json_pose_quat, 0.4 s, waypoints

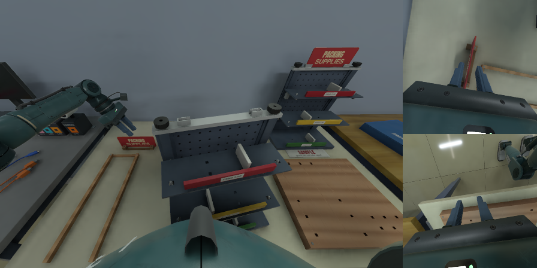R 121 -521 59, 0 0 -100, -8 100 0, 33. L 574 313 80, 0 -42 -91, -100 -1 0, 28. Base. Head 0 42. Camera 113 0 475, 74 0 -67, 0 -100 0
{"right": {"position": [0.121, -0.521, 0.059], "rotation": [0.000, -0.039, 0.999, -0.002], "gripper": 0.033}, "left": {"position": [0.574, 0.313, 0.080], "rotation": [0.153, 0.694, -0.686, 0.155], "gripper": 0.028}, "base": [0.000, 0.000, 0.000], "head": [-0.001, 0.733]}

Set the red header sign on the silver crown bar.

{"left": {"position": [0.573, 0.311, 0.029], "rotation": [0.150, 0.693, -0.687, 0.157]}}
